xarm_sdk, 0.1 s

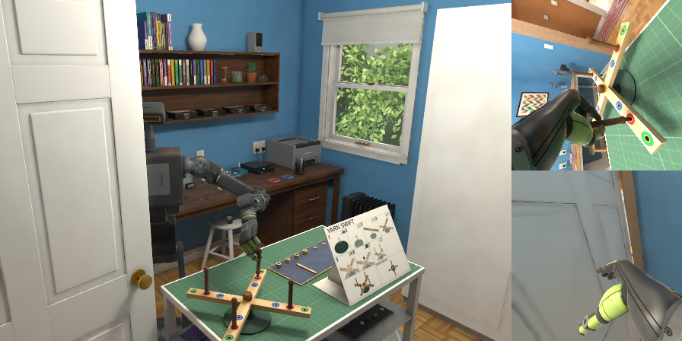R 392 -282 535, 70 51 -50, 69 -66 29, 96, tips 15 -12 123, 21 106 124, 4 106 125, -13 107 122, -28 104 102. L 504 378 166, 38 45 -81, -77 64 0, 2, tips 15 -34 124, 16 -58 125, 7 -45 62, -10 -43 56, -22 -42 51. Base. Camera 1803 33 886, -93 24 -27, 25 97 1
right.set_servo_cartesian([392.1, -281.6, 535.1, 150.0, -54.7, 71.4])
right.set_gripper_position(850)
right.move_thumb(14.9, -12.0, 123.1)
right.move_index(21.1, 105.6, 124.2)
right.move_middle(3.9, 106.3, 125.3)
right.move_ring(-12.5, 106.7, 121.6)
right.move_little(-28.1, 104.4, 102.2)
left.set_servo_cartesian([503.8, 377.5, 166.1, 179.9, 36.1, -130.1])
left.set_gripper_position(18)
left.move_thumb(15.3, -34.4, 123.5)
left.move_index(15.9, -57.8, 125.1)
left.move_middle(6.7, -45.1, 62.3)
left.move_ring(-10.2, -42.9, 55.8)
left.move_little(-22.0, -42.1, 50.7)
base.move(0.0, 0.0, 0.0)

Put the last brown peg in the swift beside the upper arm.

right.set_servo_cartesian([392.1, -281.5, 535.1, 150.1, -54.7, 71.3])
left.set_servo_cartesian([502.6, 377.4, 166.4, 179.8, 36.1, -130.1])
left.set_gripper_position(0)
left.move_thumb(16.2, -44.9, 120.0)
left.move_index(17.3, -48.4, 122.1)
left.move_middle(6.6, -45.1, 62.1)
left.move_ring(-10.6, -42.4, 55.6)
left.move_little(-21.4, -41.2, 51.1)
base.move(0.0, 0.2, 0.0)
